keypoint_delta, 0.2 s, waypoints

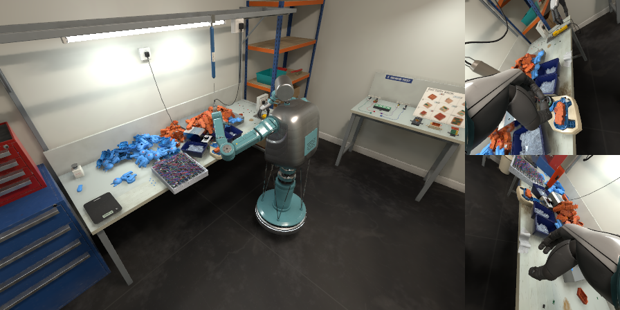R 279 919 1863, 0 100 0, -98 0 -21, 45, tips 15 17 125, 21 77 126, 4 76 125. L -83 867 1487, -1 100 4, -14 4 -99, 1, tips 18 -34 106, 19 -56 108, 6 -44 67. Base. Camera 1110, 0 59 81, 100 1 0

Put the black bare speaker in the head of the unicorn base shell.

R500500500495499498504499500t500500500i500500500m500500500 L500500499500500506499500497t500498499i500503498m500500500 B507558499
